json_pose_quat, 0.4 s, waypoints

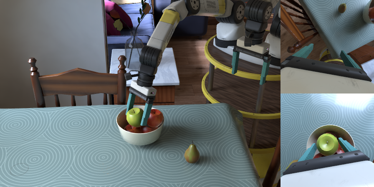R 869 -73 875, 35 0 -94, -14 -99 -5, 90. L 561 236 1061, 0 0 -100, 0 -100 0, 110. Camera 1756 827 1783, -60 -59 -53, -69 72 -2
{"right": {"position": [0.869, -0.073, 0.875], "rotation": [0.014, -0.982, 0.072, -0.176], "gripper": 0.090}, "left": {"position": [0.561, 0.236, 1.061], "rotation": [0.000, 1.000, 0.000, -0.001], "gripper": 0.110}}

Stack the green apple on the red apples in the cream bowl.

{"right": {"position": [0.865, -0.073, 0.884]}, "left": {"position": [0.562, 0.236, 1.061], "rotation": [0.000, 1.000, 0.000, 0.000]}}
